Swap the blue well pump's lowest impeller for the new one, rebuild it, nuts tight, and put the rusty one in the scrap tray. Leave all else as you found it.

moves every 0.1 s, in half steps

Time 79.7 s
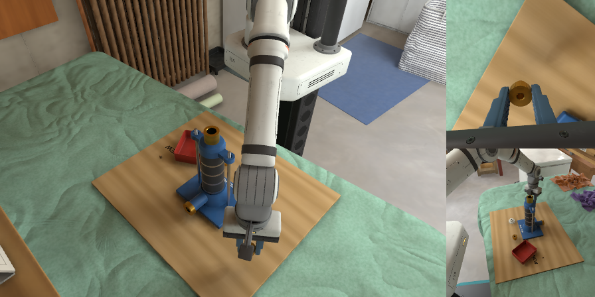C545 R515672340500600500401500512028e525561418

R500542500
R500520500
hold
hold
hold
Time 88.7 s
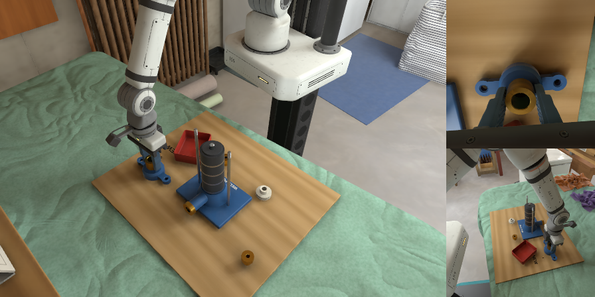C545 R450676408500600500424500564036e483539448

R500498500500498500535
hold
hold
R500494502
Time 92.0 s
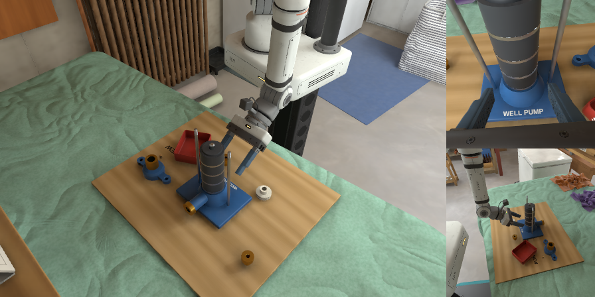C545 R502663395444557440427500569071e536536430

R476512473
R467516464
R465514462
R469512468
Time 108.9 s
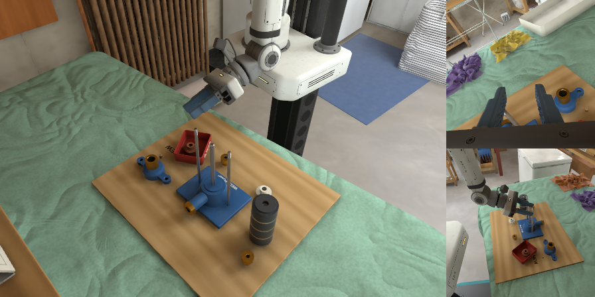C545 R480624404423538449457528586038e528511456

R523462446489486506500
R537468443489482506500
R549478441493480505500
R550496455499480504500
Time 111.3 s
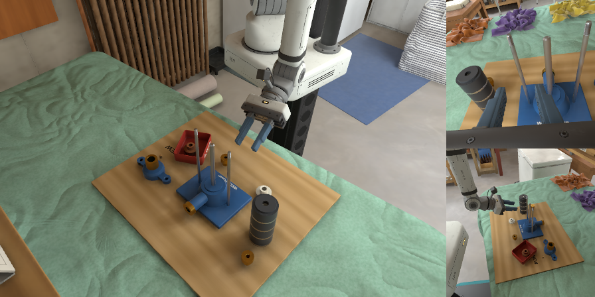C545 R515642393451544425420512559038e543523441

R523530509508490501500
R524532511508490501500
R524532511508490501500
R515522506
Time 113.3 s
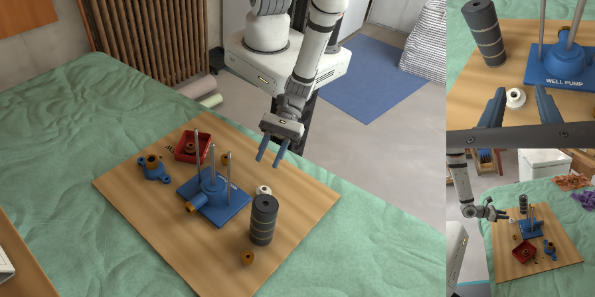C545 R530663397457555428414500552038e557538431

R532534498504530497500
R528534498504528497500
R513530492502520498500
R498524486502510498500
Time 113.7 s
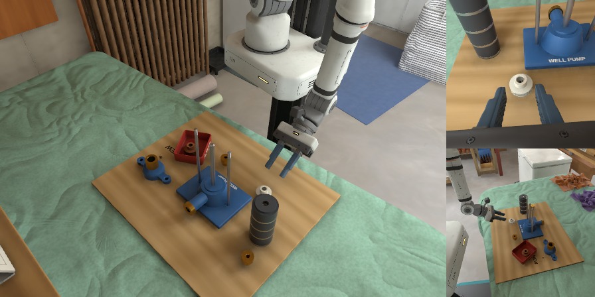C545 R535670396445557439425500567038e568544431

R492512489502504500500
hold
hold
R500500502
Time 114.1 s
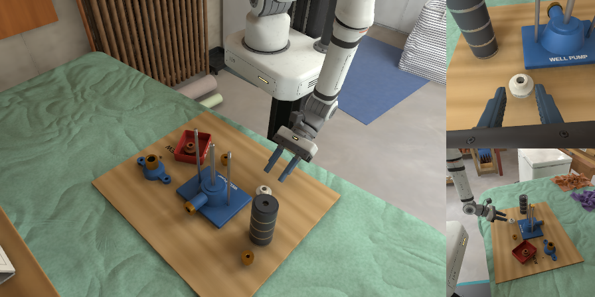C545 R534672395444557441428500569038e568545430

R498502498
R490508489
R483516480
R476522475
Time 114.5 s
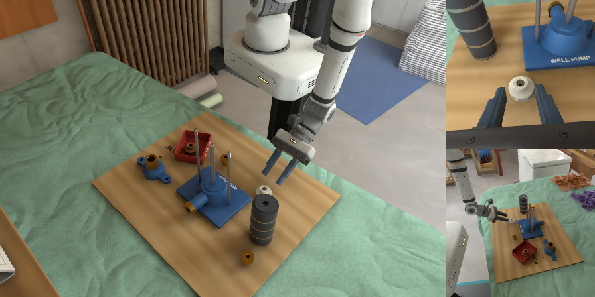C545 R532674393444557441428500569038e565547428

R474522473
R479518477
R484514484
R491508493
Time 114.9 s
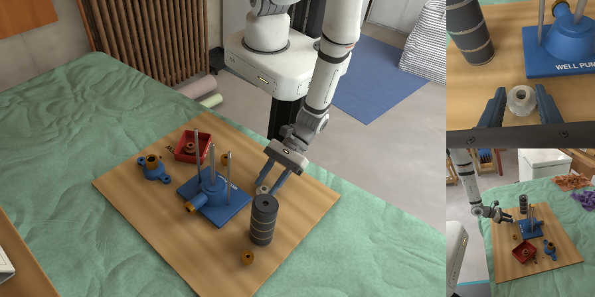C545 R528679388444558441428500569038e561551424

hold
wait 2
R500500500500500500462
hold
hold
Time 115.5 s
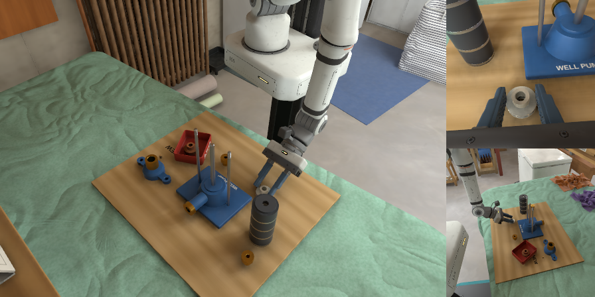C545 R527679387444558441427500569037e560551424

hold
hold
hold
hold
hold
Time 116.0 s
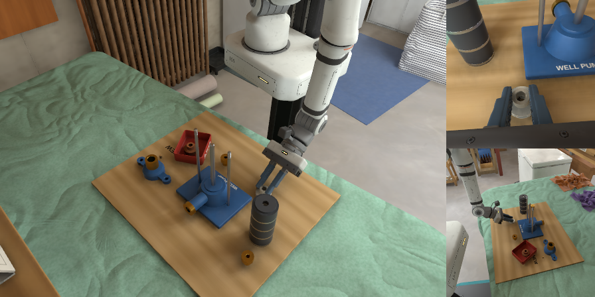C545 R527679387444558441427500569021e560551424

R500490500
R500472500
R498450502
R493430505
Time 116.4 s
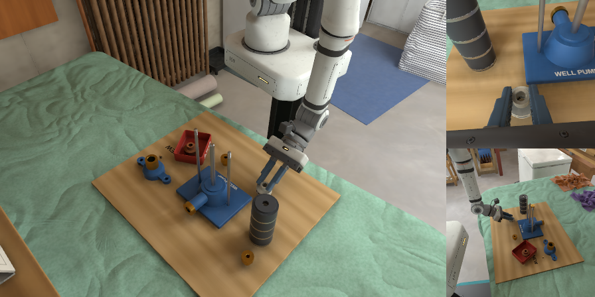C545 R527673387444558441427500569021e559546427

R485416508
R478408513
R472406516
R468406516
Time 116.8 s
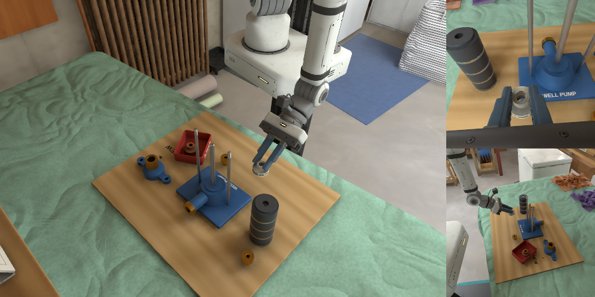C545 R523654390444558441427500569021e553527439

R461410511
R454414506
R445418499
R436424490
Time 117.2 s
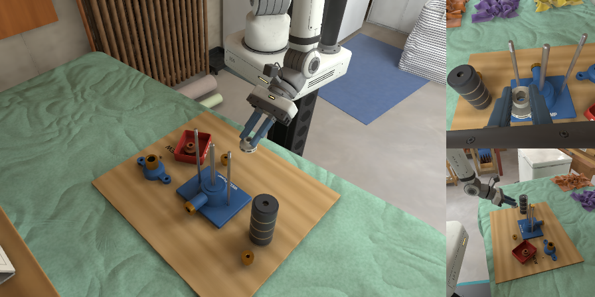C545 R513634391444558441427500569021e543511455

R431436483
R428446475
R436462476
R447482481
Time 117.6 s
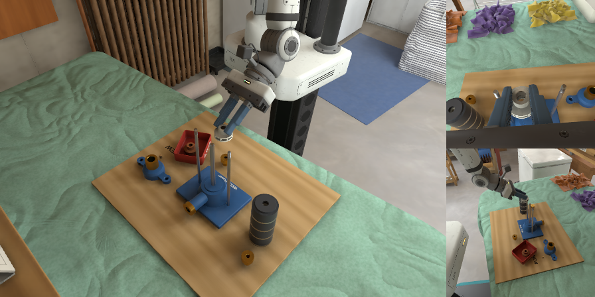C545 R498623387444558441428500569021e534505464

R464502487
R481520494
R496522497
hold
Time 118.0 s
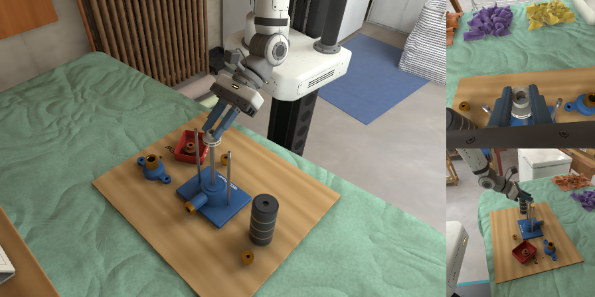C545 R493625385443558441428500569021e531508461

R500502500
hold
hold
R500508502
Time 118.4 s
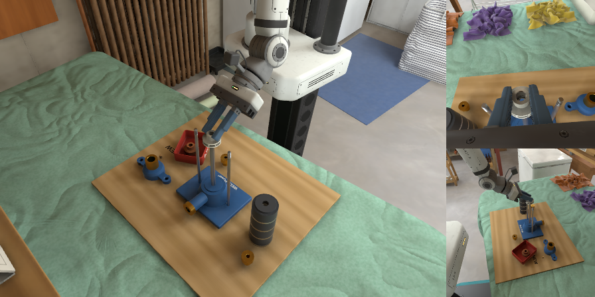C545 R493626385443558441428500569021e531508460

R498516502
R498518500
R498516500
R500510502
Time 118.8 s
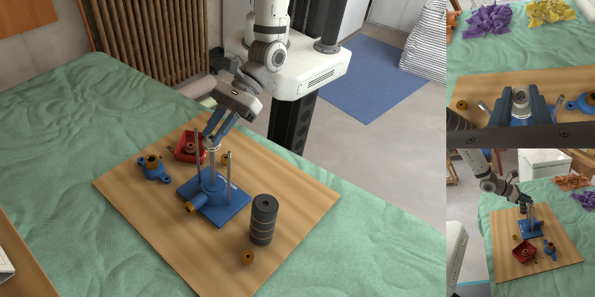C545 R492629385443557441428500569021e530510458

hold
hold
hold
R500520500
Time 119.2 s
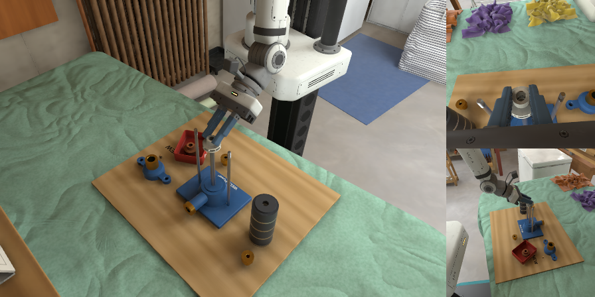C545 R493630385444557441427500569021e530510457

R500544500
R500564500
R500576500
R500580500
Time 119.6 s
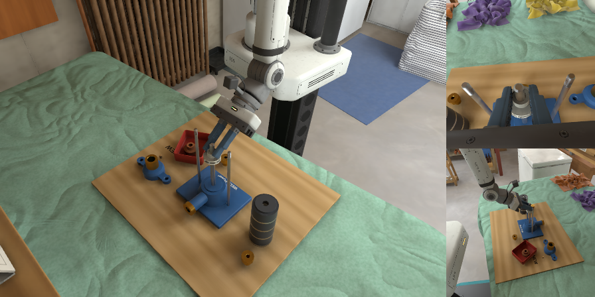C545 R493643385443557441428500569021e529519445

R500580500
R500578502
R502574502
R502560500
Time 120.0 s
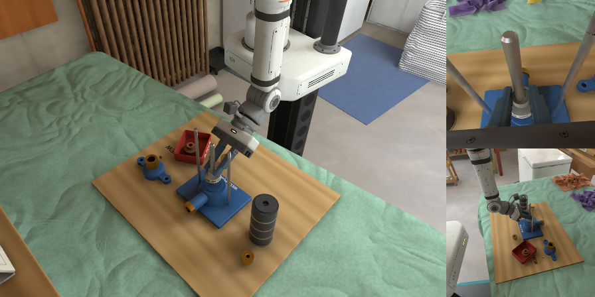C545 R493660385444558441428500569021e527533432

R500542500
R500522500
hold
hold
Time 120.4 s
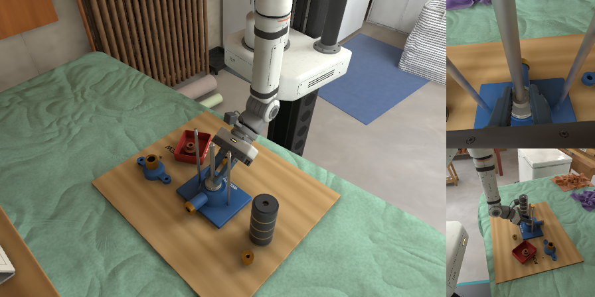C545 R493665385443557441428500569021e527539428

R500502502500500498540
R500500502500500498540
R500500500502500500540
R502496502500500500540
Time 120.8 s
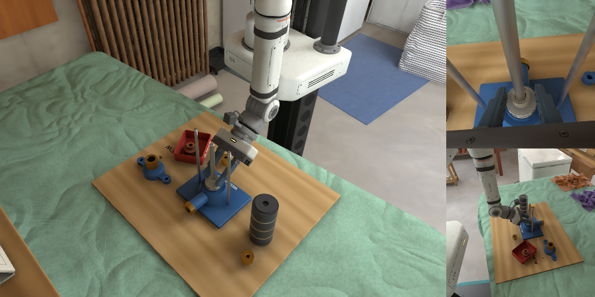C545 R493666385444558441428500569041e527538428

R512488513500500500534
R524478525
R538466539
R551460548
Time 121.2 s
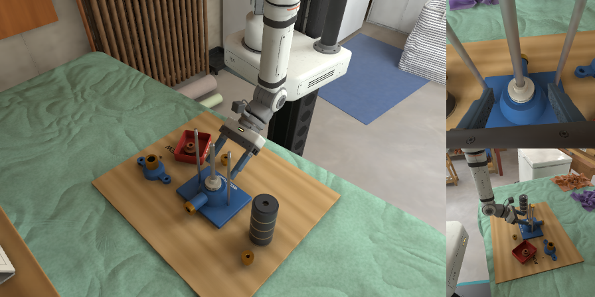C545 R499660392444558441428500569071e531534431

R562466542
R571480531
R582502509
R588520492
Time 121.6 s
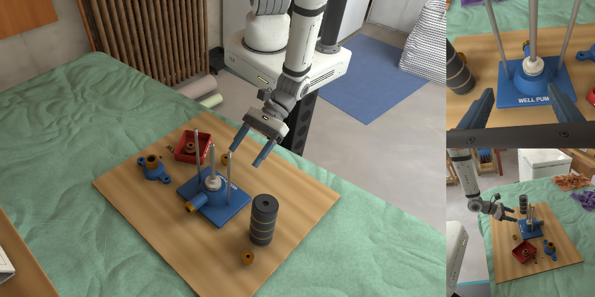C545 R516658397444557441428500569071e546530435

R589534474
R583540458
R571542442
R559542429
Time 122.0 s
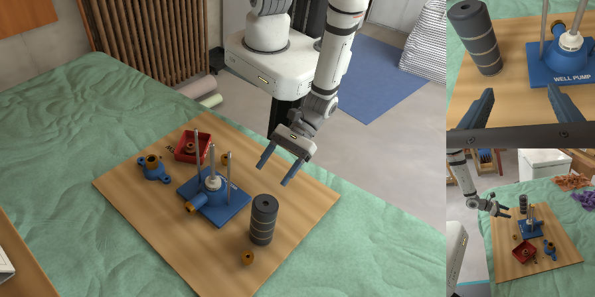C545 R533666386443557441428500569071e562538432

R544540423
R530536425
R512526440
R498518458
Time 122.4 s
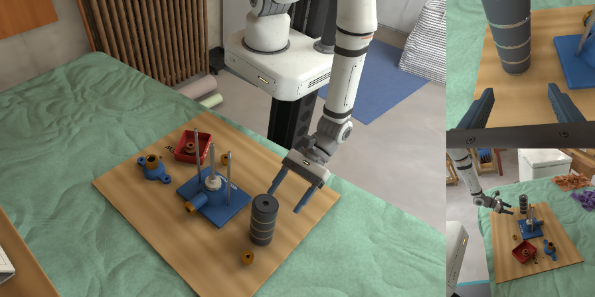C545 R538673372443557441428500569071e565548427

R495508478
R499502492
hold
hold
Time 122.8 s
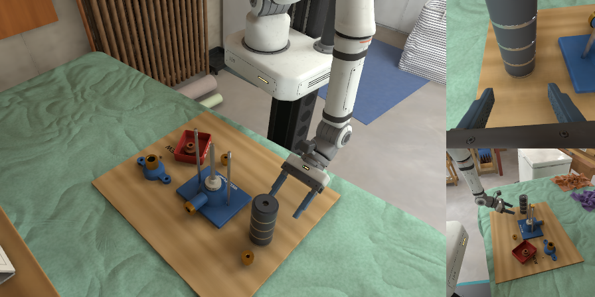C545 R537674370443557441428500569071e564549426

R486504488
R474510473
R465514462
R462514459
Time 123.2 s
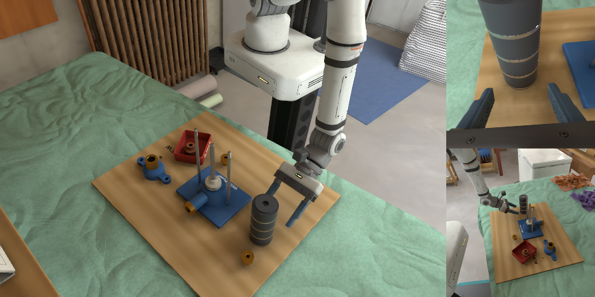C545 R533676365443558441428500569071e560552424

R460514459
R462514461
R469512466
R477510477
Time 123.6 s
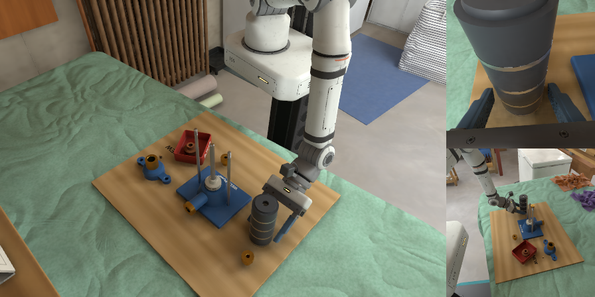C545 R524680356443558441428500569071e553556420

R488504487
R496500497
R500498500
hold
R500500500500500500460
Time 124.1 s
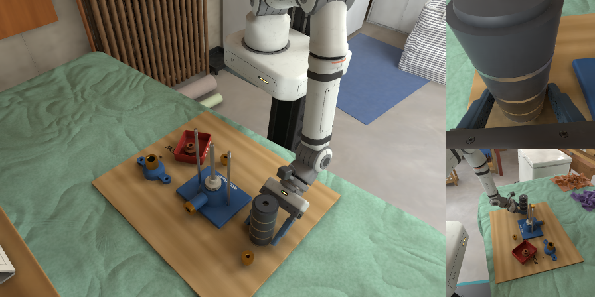C545 R523680355443558441428500569071e551557419

R500500500500500500460
R500500500500500500460
R500498500500500500460
R500498500500500500460
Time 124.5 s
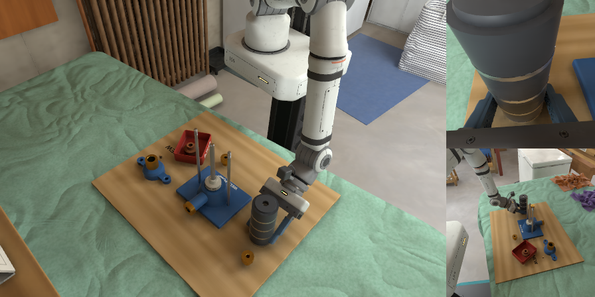C545 R523680355443558441428500569058e551557419

R500498500500500500490
R500496500500500500490
R500480500500500500490
R500458502
R501434506
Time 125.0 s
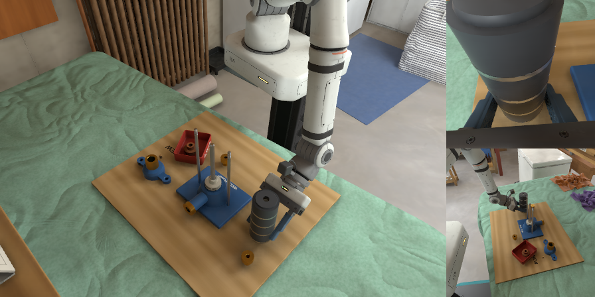C545 R523674355444558441428500569058e551553421

R501416510
R498402518
R496396527
R495398539
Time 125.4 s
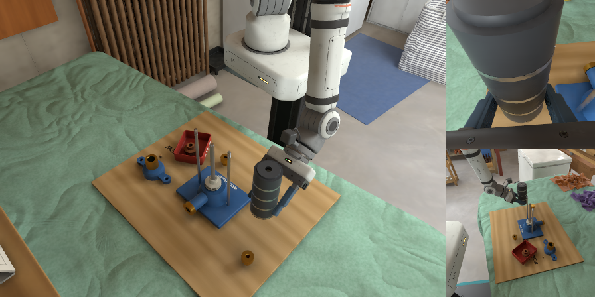C545 R522653360444558441427500569058e550536431

R494404547
R494408557
R488412564
R479418567
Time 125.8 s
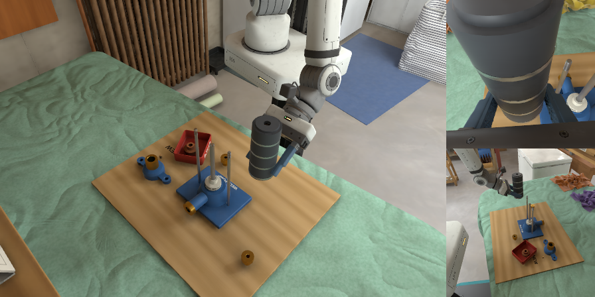C545 R521633372444558441427500569058e547518447

R469424567
R453436555
R439452543
R423470527
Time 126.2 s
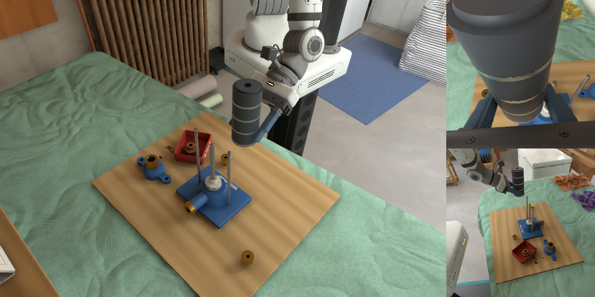C545 R509621383444558441427500569058e541506463

R415486515
R421504511
R438518506
R464528503
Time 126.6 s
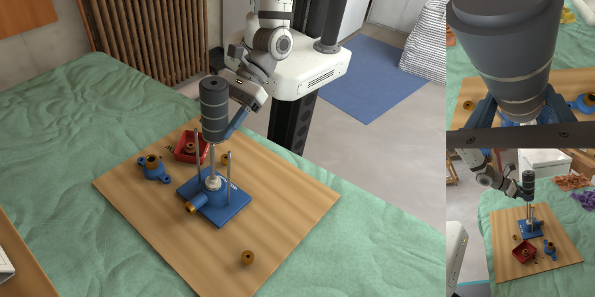C545 R495622385444558441427500569058e532505464

R484530502498500500500
R496518501
R500506500
hold
R500498502
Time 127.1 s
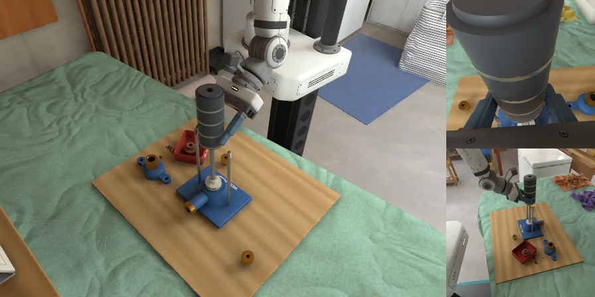C545 R493626385444557441427500569058e530508460

R500502502
R500516502
R500534500
R500542500
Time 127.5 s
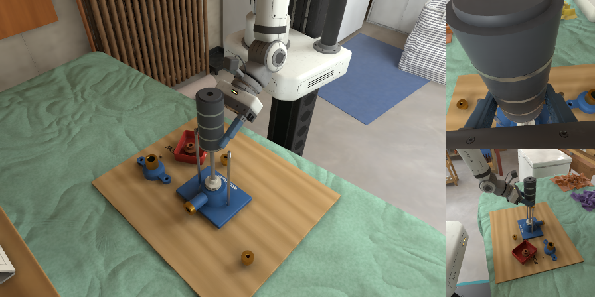C545 R493630385444557440427500569058e530510457

R500540500
R502536502
R502538502
R500546500
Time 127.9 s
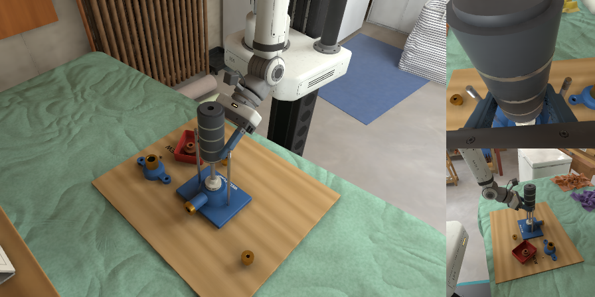C545 R493639385444557440427500569058e529516449

R500552500
R500558500
R502564502
R502566502
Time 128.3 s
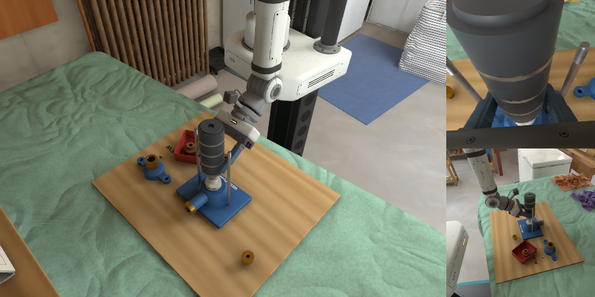C545 R493652385444557441427500569058e528527438

R500564500
R500552502
R500540502
R502530500
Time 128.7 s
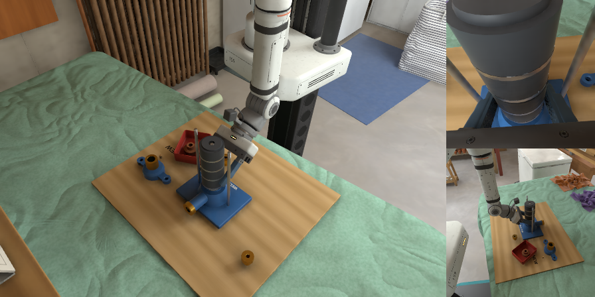C545 R493664386444558440427500569058e527537429

R500522500
R500512502
hold
hold
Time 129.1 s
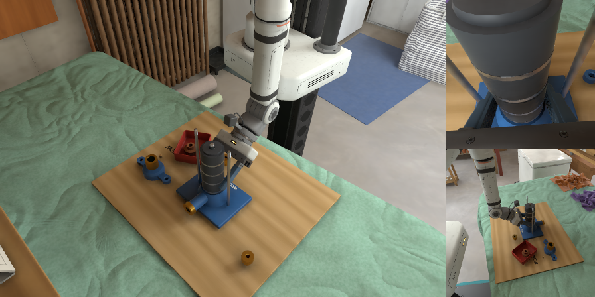C545 R493667385444557440427500569058e527540427

R500502502502502500511
R500500502
R500498502500500500500
R503498504
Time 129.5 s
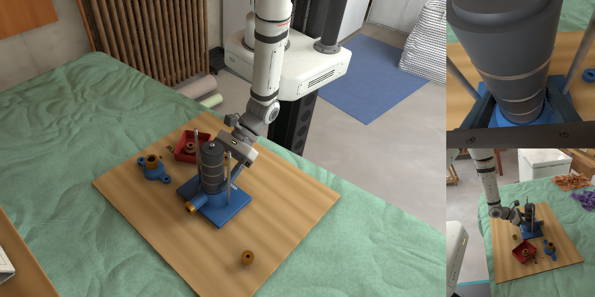C545 R493667386443558441428500569065e527540427

R514494514
R528488528
R545480546
R552478560502498498500
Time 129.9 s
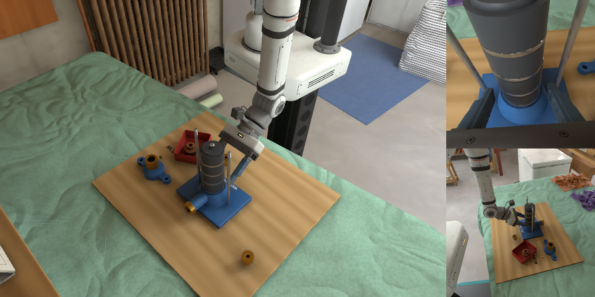C545 R499665392443557441428500569069e532538429

R541482563507496493500
R518486560514496486500
R485490556520494481500
R459496552523494479500
